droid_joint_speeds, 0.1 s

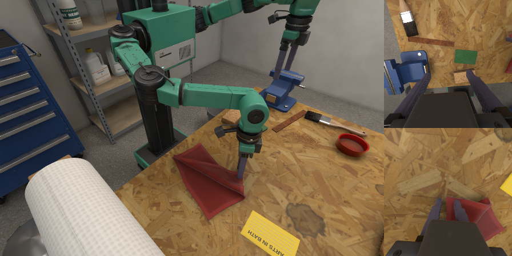R joints 76 22 -82 61 71 -87 8, 596 -174 15, 6 -10 -99, 51 -85 11, 27. L joints 114 26 -97 75 110 -99 49, 536 128 231, 0 0 -100, 0 -100 0, 80. Torso joints 653. Camera 743 -539 540, -52 52 -67, 72 69 -2

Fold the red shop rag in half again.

[0.01, -0.03, 0.00, -0.07, 0.00, 0.01, -0.04, 0.87, 0.00, 0.01, 0.00, 0.01, 0.00, 0.00, 0.00, 0.00, 0.000]
